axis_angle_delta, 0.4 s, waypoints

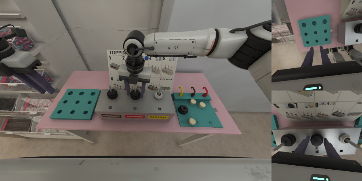R 429 3 123, 0 0 -100, -20 -98 0, 63. L 385 384 207, 0 0 -100, -3 -100 0, 28. Base. Head 0 52. Camera 145 0 514, 61 0 -79, 0 -100 0

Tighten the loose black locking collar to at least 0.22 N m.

right position: 0.0 0.0 0.0; rotation: 0.01 -0.04 -1.00 0.4; gripper: 4.8
left position: 0.0 0.0 0.0
head: 0.1 0.0
